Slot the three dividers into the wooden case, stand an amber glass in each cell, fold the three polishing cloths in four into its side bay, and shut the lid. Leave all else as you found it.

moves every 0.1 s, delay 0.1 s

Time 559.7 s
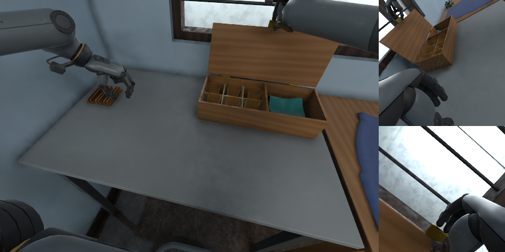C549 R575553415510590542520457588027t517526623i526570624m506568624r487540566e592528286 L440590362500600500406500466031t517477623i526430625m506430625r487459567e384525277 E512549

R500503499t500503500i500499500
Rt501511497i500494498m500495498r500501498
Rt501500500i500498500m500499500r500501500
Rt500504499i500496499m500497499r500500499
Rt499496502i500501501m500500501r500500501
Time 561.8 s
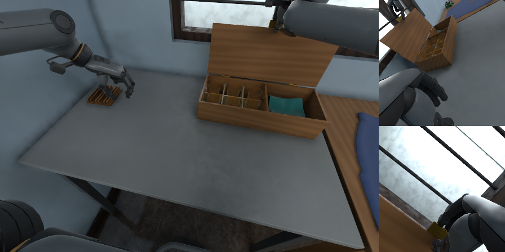C549 R575553411510589543520455587018t517530624i525564625m506564625r487541567e596527283 L440590362500600500406500466031t517477623i526430625m506430625r487459567e384525277 E512549

R497498488
R497498487501500500500
R497498487501500500500
R497499487501500500500
R497499488501500500500
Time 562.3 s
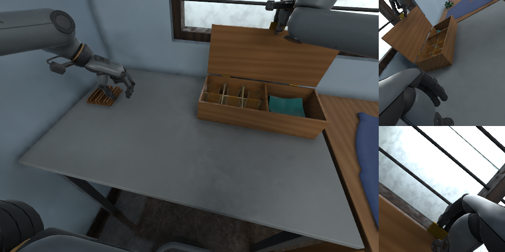C549 R573552404511588546520453586018t517530624i525564625m506564625r487541567e601527278 L440590362500600500406500466031t517477623i526430625m506430625r487459567e384525277 E512549

R497500488501500499500
R497501487501500499500e507496490
R497501487501500500500
R497500488501500500500
R497501488501500500500
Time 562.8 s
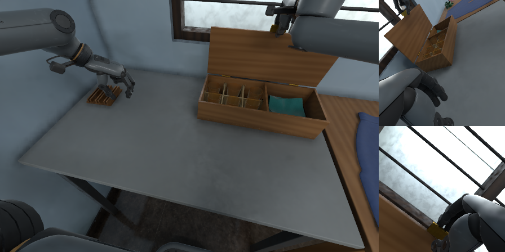C549 R571552398512587548520450584018t517530624i525564625m506564625r487541567e605526273 L440590362500600500406500466031t517477623i526430625m506430625r487459567e384525277 E512549

R497502489
R498502490501500500500
R498501491
R499501493501500500500
R498501494
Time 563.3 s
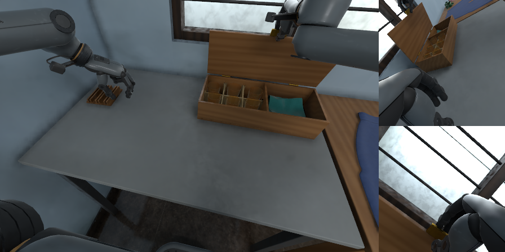C549 R570552393512586550520448583018t517530624i525564625m506564625r487541567e608526270 L440590363500600500406500466031t517477623i526430625m506430625r487459567e384525277 E512549

R499501497
hold
hold
hold
R499501496
R498503491501500500500
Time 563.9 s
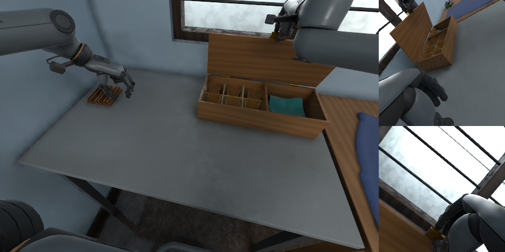C549 R570553392512586550520448583018t517529624i525564625m506564625r487541567e609526269 L440590362500600500406500466031t517477623i526430625m506430625r487459567e384525277 E512549

R498504489
R497504488501500499500
R497504487502500499500
R497505486
R497506486501500500500e505499491
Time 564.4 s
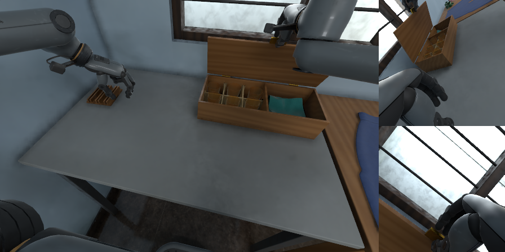C549 R568555385513584553519446582018t517529624i525564625m506564625r487541567e612528265 L440590362500600500406500466031t517477623i526430625m506430625r487459567e384525277 E512549

R497506487502500500500e504498492
R497507487e505502493
R497508487501500499500e505504494
R497508487502500499500t500501500e505503493
R497508488
